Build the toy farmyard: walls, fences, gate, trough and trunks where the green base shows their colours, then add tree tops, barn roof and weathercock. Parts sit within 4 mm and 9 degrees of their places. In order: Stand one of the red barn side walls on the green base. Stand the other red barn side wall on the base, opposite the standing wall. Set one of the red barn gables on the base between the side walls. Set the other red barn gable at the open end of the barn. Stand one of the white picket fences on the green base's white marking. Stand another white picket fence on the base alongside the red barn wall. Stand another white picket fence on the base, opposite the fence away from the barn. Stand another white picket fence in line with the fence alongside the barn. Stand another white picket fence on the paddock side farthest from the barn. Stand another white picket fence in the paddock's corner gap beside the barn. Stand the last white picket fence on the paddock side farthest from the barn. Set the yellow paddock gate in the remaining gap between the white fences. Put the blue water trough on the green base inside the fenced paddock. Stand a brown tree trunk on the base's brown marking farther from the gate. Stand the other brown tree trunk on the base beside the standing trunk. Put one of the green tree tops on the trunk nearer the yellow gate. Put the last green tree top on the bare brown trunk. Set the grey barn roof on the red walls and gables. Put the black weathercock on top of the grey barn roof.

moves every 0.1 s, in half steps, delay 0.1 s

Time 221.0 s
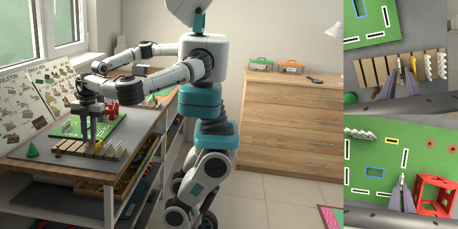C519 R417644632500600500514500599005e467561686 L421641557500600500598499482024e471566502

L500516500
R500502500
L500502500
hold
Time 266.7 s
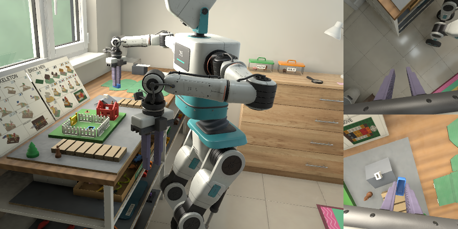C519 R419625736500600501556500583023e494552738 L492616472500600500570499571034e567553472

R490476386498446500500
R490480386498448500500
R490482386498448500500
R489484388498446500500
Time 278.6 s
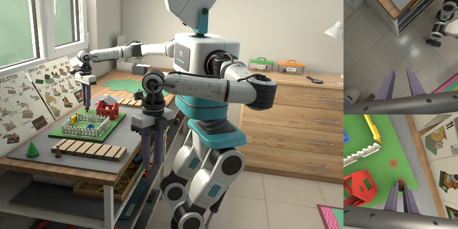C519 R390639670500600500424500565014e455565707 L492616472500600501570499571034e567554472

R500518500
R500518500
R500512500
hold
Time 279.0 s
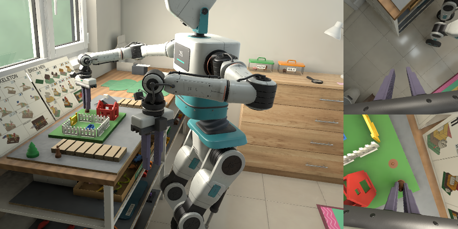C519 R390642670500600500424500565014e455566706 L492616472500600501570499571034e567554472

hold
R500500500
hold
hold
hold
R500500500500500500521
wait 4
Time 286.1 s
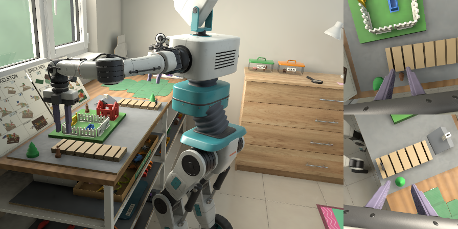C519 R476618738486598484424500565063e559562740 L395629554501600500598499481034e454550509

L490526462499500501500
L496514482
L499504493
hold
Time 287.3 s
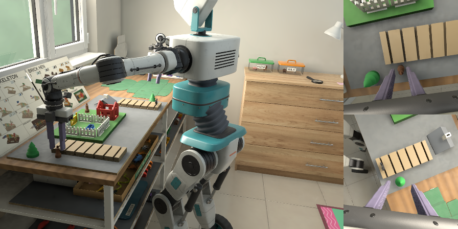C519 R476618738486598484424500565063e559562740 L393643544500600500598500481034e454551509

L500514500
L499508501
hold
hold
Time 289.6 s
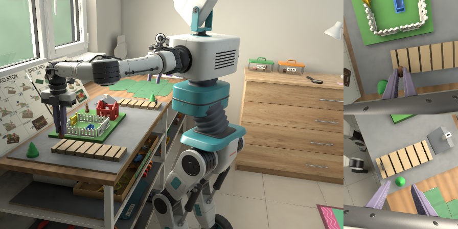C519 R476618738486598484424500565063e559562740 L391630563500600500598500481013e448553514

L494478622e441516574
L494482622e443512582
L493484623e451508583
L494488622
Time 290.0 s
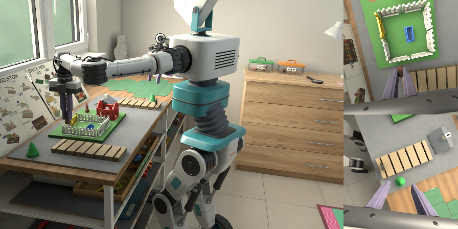C519 R476618738486598484424500565063e559562740 L390626590500600499598500481013e435558530

L493490620
L493494620
L493496623
L493500623
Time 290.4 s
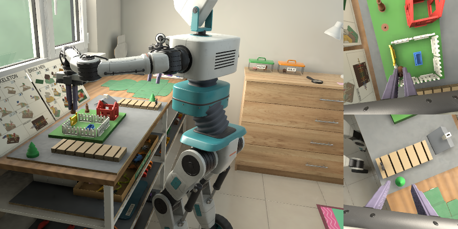C519 R476618738486598484424500565063e559562740 L388624616500600499598499481013e426560552

L493506620
L494512610
L496518598
L496526572
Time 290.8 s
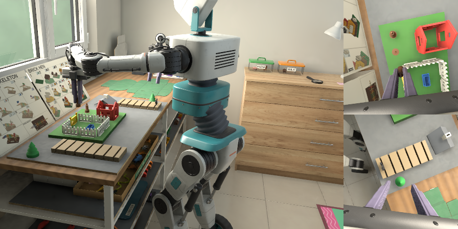C519 R476618738486598484424500565063e559562740 L387625642501600499598499481013e424561577

L496532544
L497536520
L497536506
L499532499
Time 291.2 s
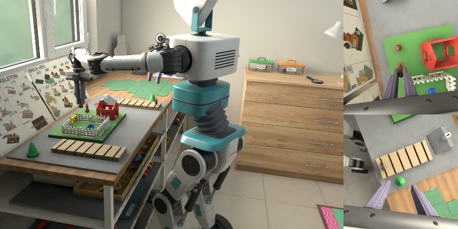C519 R476618738486598484424500565063e559562740 L386631653500600500598500481013e426563590

L500526500
L500514500e500500500
hold
hold
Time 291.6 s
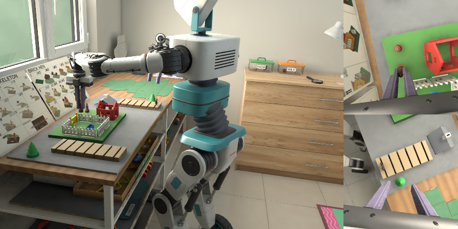C519 R476618738486598484424500565063e559562740 L386637653500600500598500481013e427565590

hold
L500508500
L500518500
L501522499
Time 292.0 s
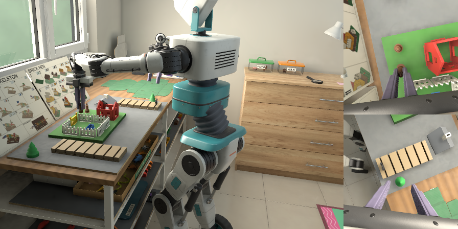C519 R476618738486598484424500565063e559562740 L386638653500600500598500481013e427565590

L500518500
L500518500
L500518500
hold
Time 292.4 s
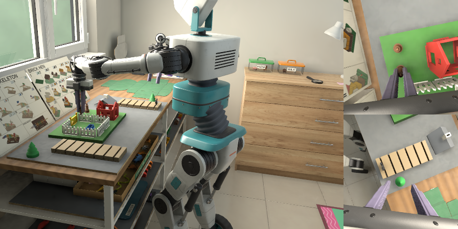C519 R476618738486598484424500565063e559562740 L386642653500600500598500481013e427567591

hold
L500504500500500500521
hold
hold
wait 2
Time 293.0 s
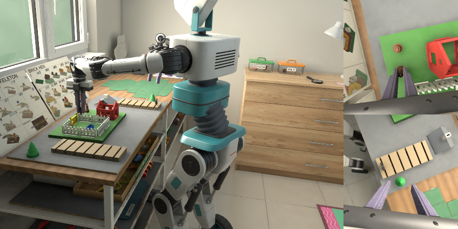C519 R476618738486598484424500565063e559562740 L386643653500600500598500481026e427568591

hold
L500496500
L500486500
L500474500
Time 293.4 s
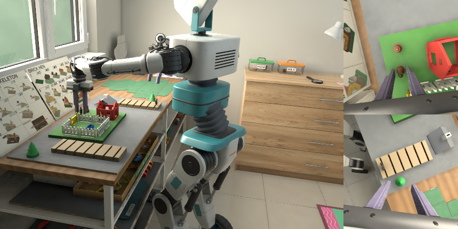C519 R476618738486598484424500565063e559562740 L386642653500600500598500481034e427568591

L500466500
L500462500
L500464500
L499466499
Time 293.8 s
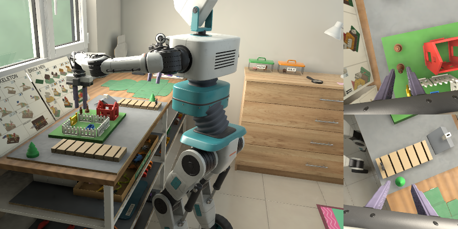C519 R476618738486598484424500565063e559562740 L386635653500600500598500481034e427565590

L497472486500496500500
L494478469500492500500
L490486445500484500500
L484490422500478500500e487492428
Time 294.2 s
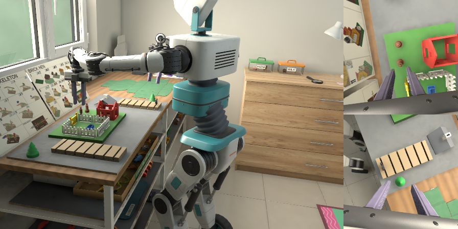C519 R476618738486598484424500565063e559562740 L385629649499600500599501485034e425563586

L482494405499474499500e493492414
L482496397500472497528e499494408
L482498391501470499500
L479498391500470500500
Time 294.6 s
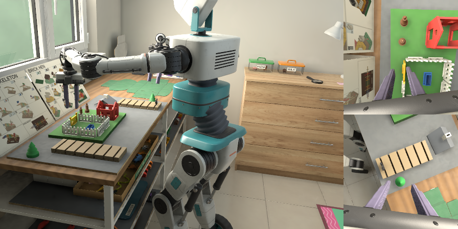C519 R476618738486598484424500565063e559562740 L382628628500600500600500506034e424562568

L480500393499470499500
L480500393499470499500
L480502393499472499500
L480502393500472500500
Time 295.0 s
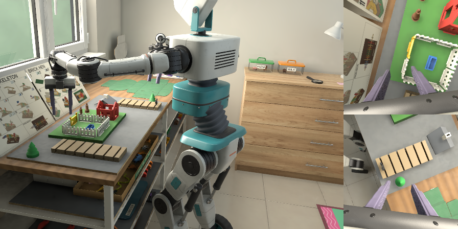C519 R476618738486598484424500565063e559562740 L377628604500600500596500529062e427561549

L480502393500470500500
L480502393500470500500
L479502391500470500500
L479504391499470499500
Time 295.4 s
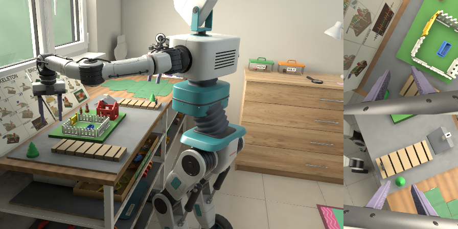C519 R476618738486598484424500565063e559562740 L373628580500600501587500549062e432560535

L480504393499470499500
L482506394500472500500
L480508401499474501500
L483512412499476501500
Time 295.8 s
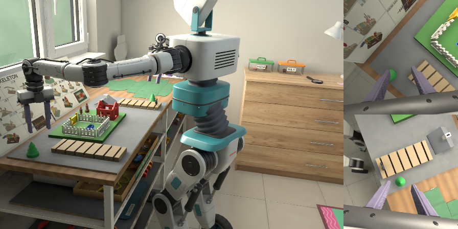C519 R476618738486598484424500565063e559562740 L369629556500600501574499567062e437558527

L489514438500482500500
L491512460500488500500
L496508482
hold
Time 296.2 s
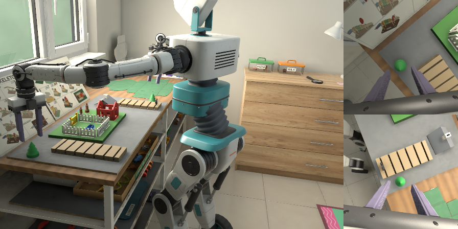C519 R476618738486598484424500565063e559562740 L367632544500600501565499576062e439558525

L500500500
hold
L500502500
L500518500
L499536501
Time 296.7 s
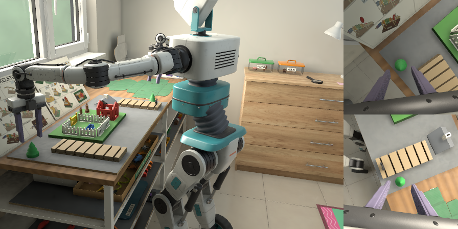C519 R476618738486598484424500565063e559562740 L367632544500600500566500576062e439558525

L499552501e494506508
L501560501
L500556503
L500546500
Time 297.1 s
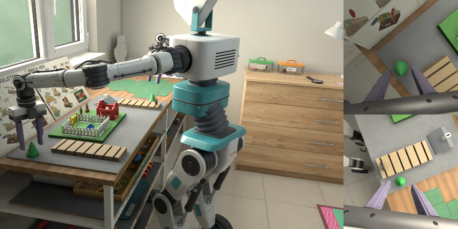C519 R476618738486598484424500565063e559562740 L367643544500600500565500576062e438560526

L500530500
L500518500
hold
L500502500
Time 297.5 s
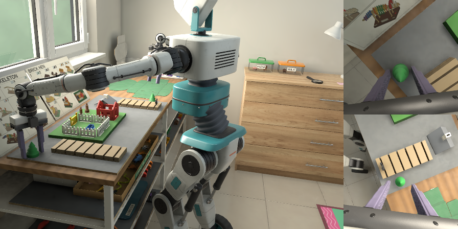C519 R476618738486598484424500565063e559562740 L367650544500600500566500576062e437563528

L500500500499500501460
L499500499500500500460
L499500499500500500460
hold
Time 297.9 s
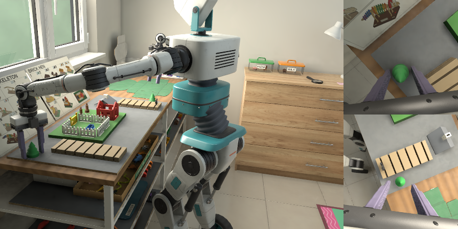C519 R476618738486598484424500565063e559562740 L367650544500600500566500576062e437563528

L500498500500500500460
L500498500500500500490
L500500500500500500490
L500500500500500500490
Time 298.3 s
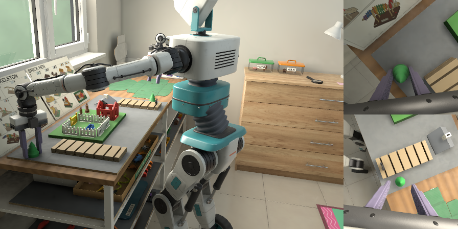C519 R476618738486598484424500565063e559562740 L367650544500600500566500575046e437563528

hold
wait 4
L500486500
L500472503
L504464516500502500500
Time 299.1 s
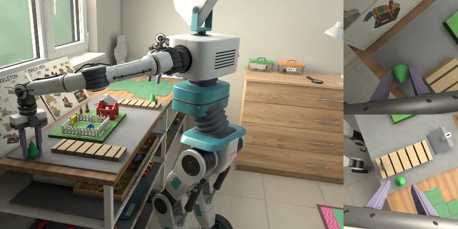C519 R476618738486598484424500565063e559562740 L366648544500600500566500576046e437562528

L507462533500504500500
L513460561500508500500
L517458588500512500500
L520460607500516500500
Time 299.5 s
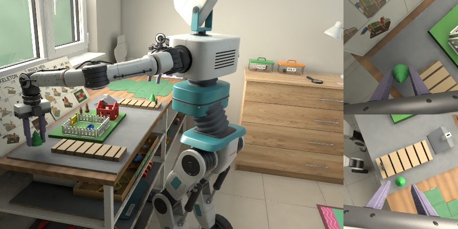C519 R476618738486598484424500565063e559562740 L368640554499600500569500572046e438560526

L521462617500516497500
L523464622500516497500e475500545
L523468622500516500500e472498551
L524476620500516500500e473498555
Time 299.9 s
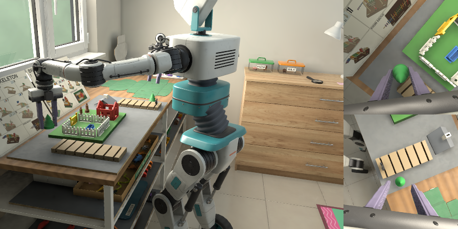C519 R476618738486598484424500565063e559561740 L373631580500600500577500564046e433560533

L524482620501518499500
L523488622501518499500
L521492620501516501500
L521496620501516501500
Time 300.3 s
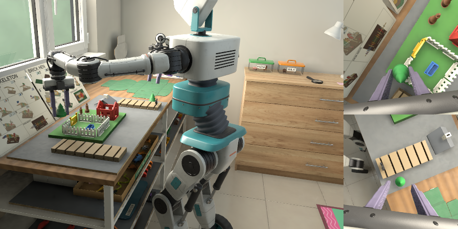C519 R476618738486598484424500565063e559562740 L378628606500600500585500553046e427561547

L523498622500516500500
L523500622500516500500
L523504619501516501500e496496598
L521508609501516501500
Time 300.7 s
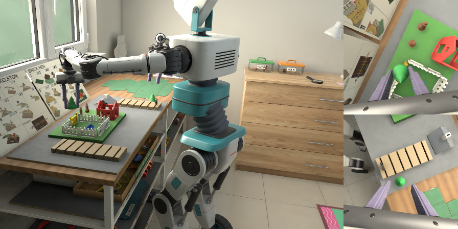C519 R476618738486598484424500565063e559562740 L383628633500600499591500542046e424562568

L517510596501514501500
L513512572501510499500
L509512545500506500500
L503508520501504501500
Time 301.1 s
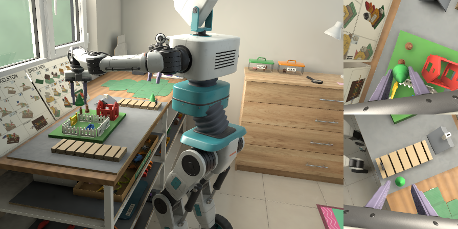C519 R476618738486598484424500565063e559562740 L386630652501600500594499534046e425562587

hold
hold
L500500500
R500502500 L501502501
